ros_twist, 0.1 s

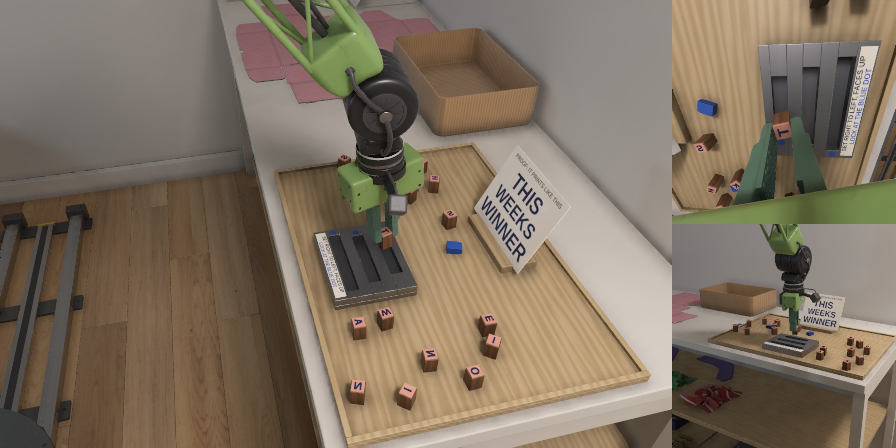R 907 -16 59, 8 1 -100, -96 -28 -8, 17. Camera 725 -653 651, 13 75 -65, 98 -17 -1

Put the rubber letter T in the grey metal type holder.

twist: {linear: {x: 0.019, y: -0.074, z: -0.020}, angular: {x: 0.09, y: -0.07, z: -0.67}}
gripper: {position: 0.011}
